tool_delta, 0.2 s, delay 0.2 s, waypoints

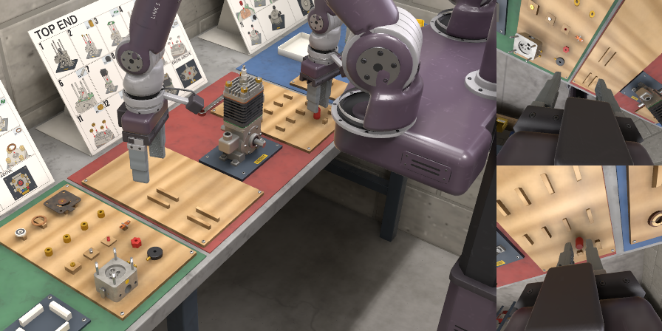R 184 861 1418, 0 100 0, 71 0 70, 26. L -165 737 999, 0 100 0, 26 0 96, 68. Base. Camera 1771, 1 59 80, 100 -2 0

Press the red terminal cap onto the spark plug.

R500501521500500501500 L500500500500499500500 B500500500
